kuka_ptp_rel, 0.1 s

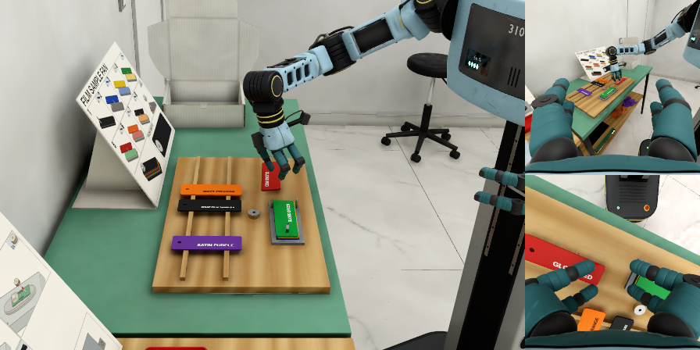R joints 41 44 -48 91 70 -101 -55, 441 -244 70, -24 10 -97, 2 99 10, 39, tips 19 -28 112, 19 27 112, -19 27 112, -19 -27 112. L joints 5 118 -46 115 26 74 130, 354 279 315, 23 -97 -7, -97 -22 -7, 112, tips 19 66 131, 19 -66 131, -19 -66 131, -19 66 131. Torso joints 802. Base. Camera 1024 788 719, -40 -78 -48, -90 44 3

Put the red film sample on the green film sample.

R: PTP_REL {A1 -0.79, A2 2.77, A3 -0.04, A4 1.78, A5 0.04, A6 1.84, A7 -8.57}
R: GRIP(38.9)
